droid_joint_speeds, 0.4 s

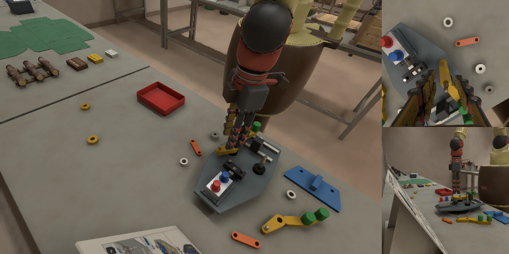R joints -12 19 39 92 1 29 49, 547 109 116, 0 0 -100, -62 -79 0, 38. Torso joints 273. Base. Camera 927 226 504, -60 -39 -70, -61 79 8

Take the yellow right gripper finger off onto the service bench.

[0.00, 0.13, 0.06, -0.06, 0.00, -0.13, 0.00, 0.71, 0.000, 0.000, 0.000, 0.000]
